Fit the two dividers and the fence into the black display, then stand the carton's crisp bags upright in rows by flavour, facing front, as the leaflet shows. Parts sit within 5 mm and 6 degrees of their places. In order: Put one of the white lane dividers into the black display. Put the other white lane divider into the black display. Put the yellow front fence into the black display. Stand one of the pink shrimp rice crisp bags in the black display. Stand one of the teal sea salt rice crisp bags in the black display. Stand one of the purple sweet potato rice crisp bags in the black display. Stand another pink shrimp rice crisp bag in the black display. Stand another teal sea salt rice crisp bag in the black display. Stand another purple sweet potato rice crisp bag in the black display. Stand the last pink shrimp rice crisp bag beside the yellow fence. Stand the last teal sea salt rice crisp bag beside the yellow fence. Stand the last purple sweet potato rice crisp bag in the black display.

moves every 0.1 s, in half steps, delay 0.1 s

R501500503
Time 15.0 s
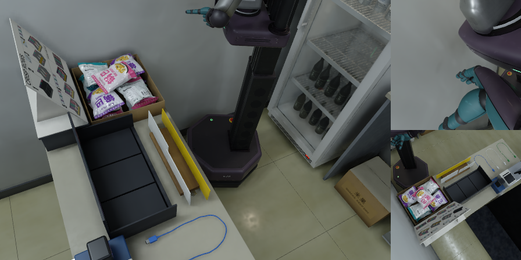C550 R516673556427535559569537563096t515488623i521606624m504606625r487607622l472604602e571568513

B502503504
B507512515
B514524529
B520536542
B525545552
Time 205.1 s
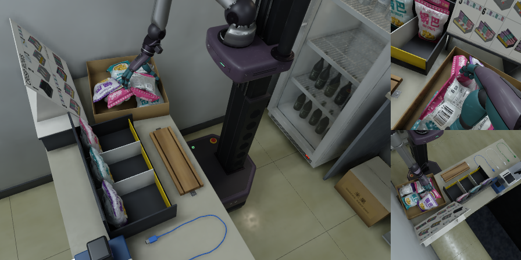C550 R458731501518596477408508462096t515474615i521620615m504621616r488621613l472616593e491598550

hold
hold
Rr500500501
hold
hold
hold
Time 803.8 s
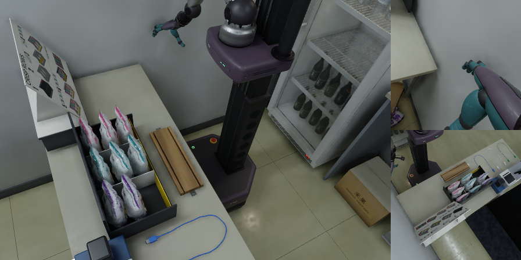C550 R484726575500600500411500545096t515464607i521630607m504630608r487631604l469624584e527588570

hold
hold
hold
hold
hold
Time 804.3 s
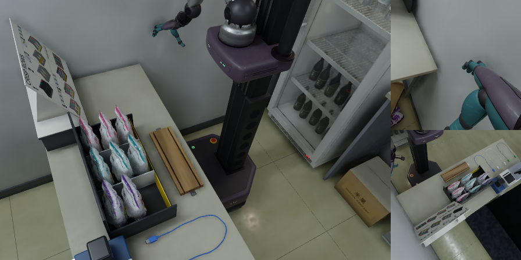C550 R484726575500600500411500545096t515464607i521630607m504630608r487631604l469624584e527588570

hold
hold
hold
hold
hold
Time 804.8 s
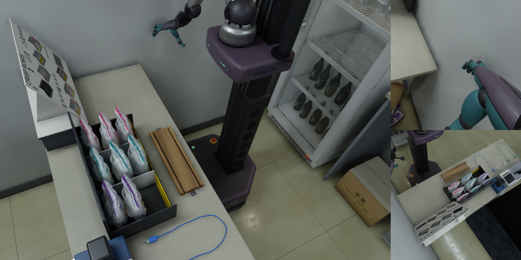C550 R484726575500600500411500545096t515464607i521630607m504630608r487631604l469624584e527588570

hold
hold
hold
hold
hold
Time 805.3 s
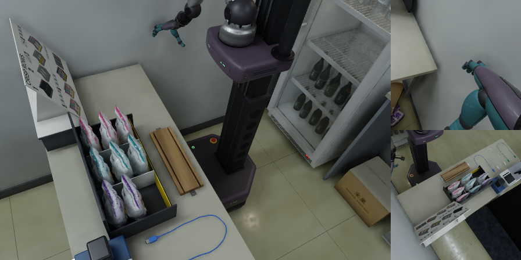C550 R484726575500600500411500545096t515464607i521630607m504630608r487631604l469624584e527588570

hold
hold
hold
hold
hold
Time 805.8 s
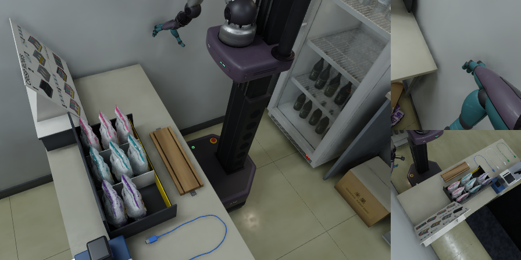C550 R484726575500600500411500545096t515464607i521630607m504630608r487631604l469624584e527588570

hold
hold
hold
hold
hold
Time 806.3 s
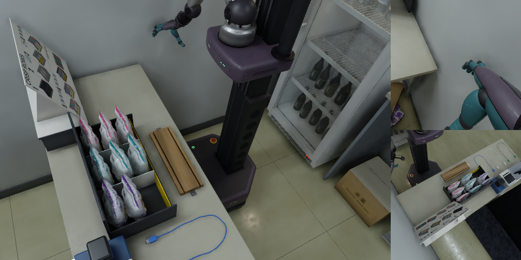C550 R484726575500600500411500545096t515464607i521630607m504630608r487631604l469624584e527588570

hold
hold
hold
hold
hold
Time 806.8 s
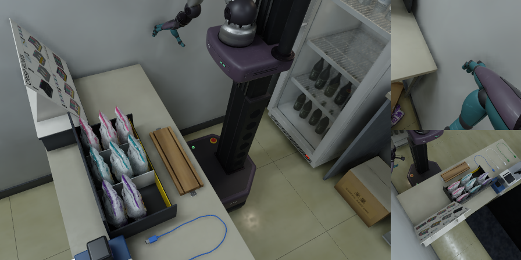C550 R484726575500600500411500545096t515464607i521630607m504630608r487631604l469624584e527588570

hold
hold
hold
hold
hold
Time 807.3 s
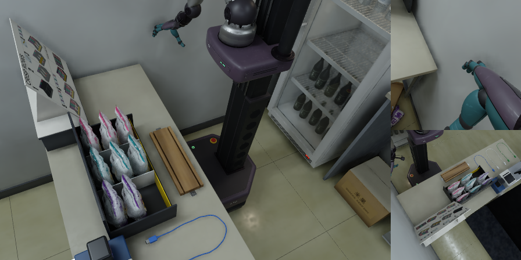C550 R484726575500600500411500545096t515464607i521630607m504630608r487631604l469624584e527588570

hold
hold
hold
R482494474502496502500t500502501i500498501m500498501r500498501l500500501
R460490450501492504500t500504503m500499501r500496503l501498502
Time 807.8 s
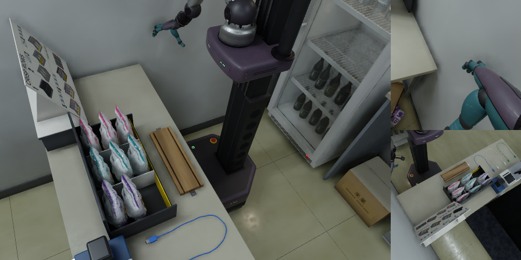C550 R484726575500600500411500545096t515464607i521630607m504630608r487631604l469624584e527588570

R439488424503488507500i500496503m500496503
R427488411502486509500t500505504i500498502m500499501r500495504l501497504
R422486402502484511500t500501502i500498503m500496504r500497503l501499502e434502461
R423484400502484511500t500502503i500497503m500496504r500496504l501498503e436502460
R423484400502484511500t500502502i500496503m500495504l501497503e435502454
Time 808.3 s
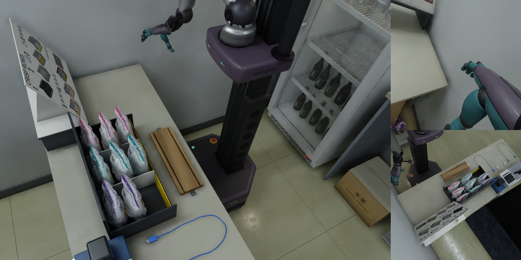C550 R470723558494600501407494536096t515469611i521626610m504627612r487625609l471621588e515588563

R423484400502484509500t500503502i500495504m500495504r500496504l501496504e434502447
R422486402504484509500t500503502i500496504m500496504e437504446
R422484402504484511500t500503502i500496504m500495504r500495503l500496504
R422486402502484511500t500503502i500495504
R422484402502484511500i500494504m500495503r500495503l500496503
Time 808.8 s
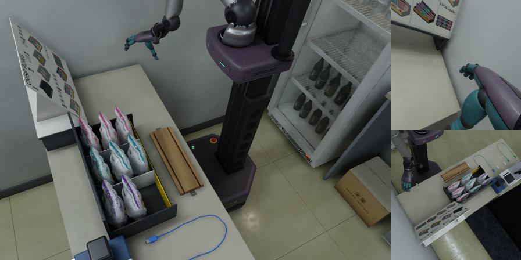C550 R454721539488599502404488526096t515472614i521620615m504620617r488620614l472617593e502588553

R424484405502484509500t500503502r500497502
R427484409502484509500t500503502i500497502m500497502r500497502l500498502
R441488424502488509500t500504502l500499501
R457490443501490506500t500506503i500497501m500499500
R477494469t500508503i500494502m500497501
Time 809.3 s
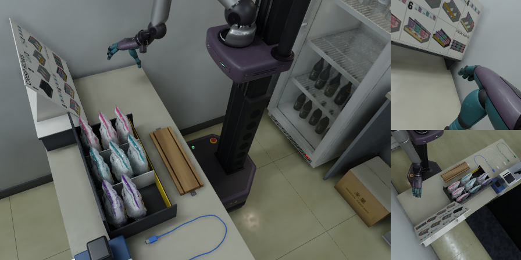C550 R436718519481598503403481513096t515478617i521614620m504615621r488615617l472612597e491589540

R492496488500498502500t500499500i500500499m501500500
Rt500499499i500502499
Rt500497499m500501500
hold
hold
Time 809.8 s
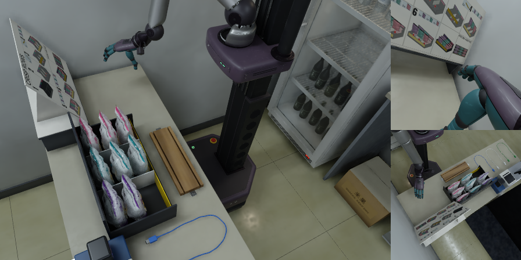C550 R434717516480598502403479512096t515480618i521614619m504614621r488615617l472612597e490589537

hold
hold
E507500
E525499
E551497
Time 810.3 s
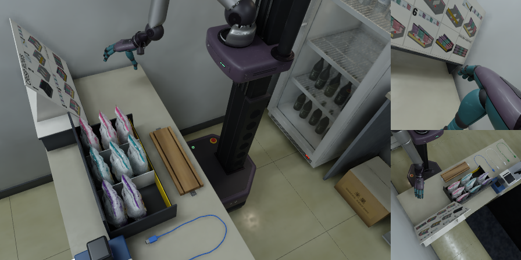C550 R434717516480598502403479512096t515480618i521614619m504614621r488615617l472612597e490589537

E581494
E609492
E633491
E650490
E661490
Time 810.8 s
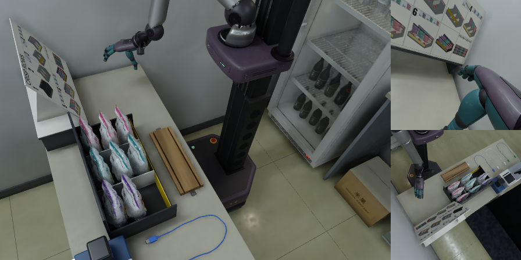C550 R434717516480598502403480512096t515480618i521614619m504614621r488615617l472612597e490589537

E665489
E661489
E649490
E631491
E607493
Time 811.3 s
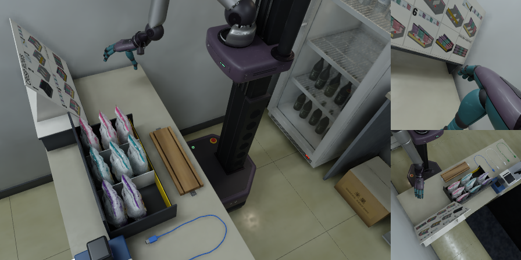C550 R434717516480598502403480512096t515480618i521614619m504614621r488615617l472612597e490589537

E579495
E547497
hold
hold
hold
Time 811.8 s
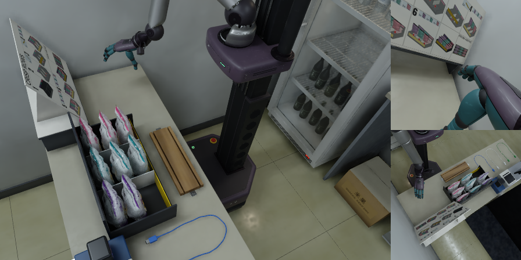C550 R434717516480598502403479512096t515480618i521614619m504614621r488615617l472612597e490589537

hold
hold
hold
hold
hold
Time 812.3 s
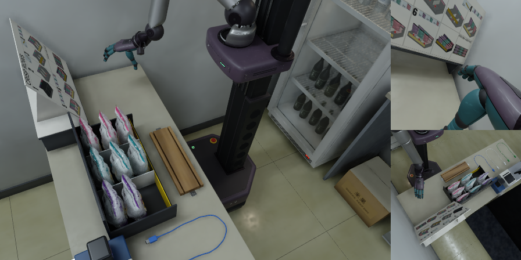C550 R434717516480598502403479512096t515480618i521614619m504614621r488615617l472612597e490589537

hold
hold
hold
hold
hold
